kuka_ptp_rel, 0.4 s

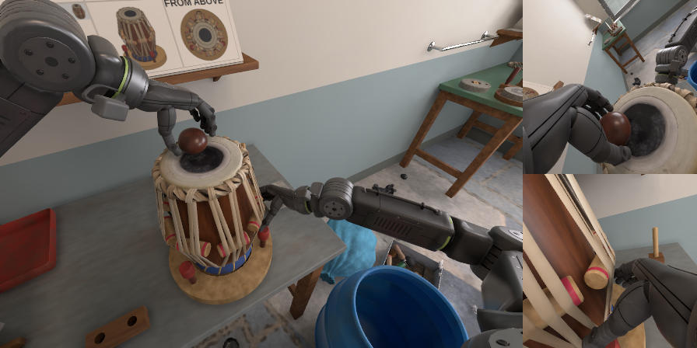R joints 36 59 -53 121 68 -29 61, 466 -85 848, -11 81 -57, 99 14 1, 81, tips 13 -11 103, 18 89 104, 3 90 105, -10 90 102, -24 88 85. L joints 88 34 -57 109 87 -78 16, 474 14 1073, 7 -11 -99, -50 86 -13, 55, tips 13 -5 104, 18 -73 105, 3 -73 105, -10 -73 102, -23 -73 92. Torso joints 615. Base. Head -14 43. Camera 134 -21 1290, 71 -18 -68, -24 -97 0

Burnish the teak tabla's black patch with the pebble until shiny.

L: GRIP(42.9)
L: SET_thumb({thumb_x 0.0, thumb_y -6.9, thumb_z 0.0})
L: SET_index({index_x 0.0, index_y 6.2, index_z 0.0})
L: SET_middle({middle_x 0.0, middle_y 5.5, middle_z 0.0})
L: SET_ring({ring_x 0.0, ring_y 5.2, ring_z 0.0})
L: SET_little({little_x 0.0, little_y 6.0, little_z 0.1})
